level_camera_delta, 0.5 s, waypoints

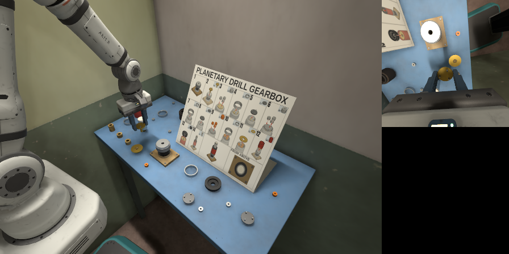R -210 477 610, 0 100 1, -76 0 -65, 37. Base. Camera 593, -2 63 78, 100 3 0

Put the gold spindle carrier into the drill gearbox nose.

R581486448500500499496 B500500500
